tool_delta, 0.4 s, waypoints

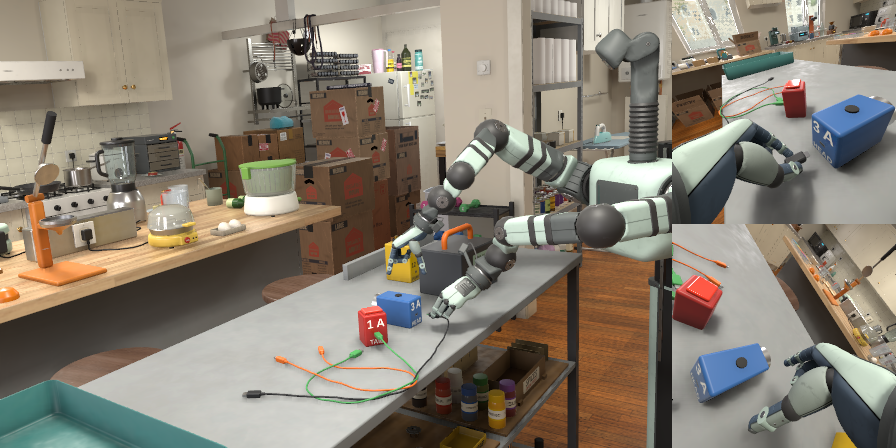R 145 452 1572, 0 100 -5, -96 1 27, 53, tips 12 -5 105, 12 84 105, 5 36 63, -9 34 55. L 204 533 1466, -46 79 41, 67 0 75, 2, tips 14 -29 105, 13 -51 105, 5 -38 52, -8 -37 47. Base. Camera 573, -1 20 98, 100 7 0

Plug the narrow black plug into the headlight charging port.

R543515538498494512499t500500500i500500500m500500500r500499500 L500500499500500500498t501491497i501509497m500500500r500500500 B500500500
